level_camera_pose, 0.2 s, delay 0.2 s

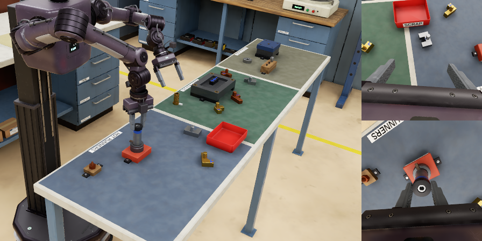R -103 822 1368, 0 100 0, 81 0 59, 37. L 25 764 1690, 45 79 -43, -69 0 -72, 110. Base. Camera 964, 4 50 87, 100 -8 0
R474705592500600500581500559037 L506691673545579457431500428110 B500500500

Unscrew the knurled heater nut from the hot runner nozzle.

R474705592500600500581500559048
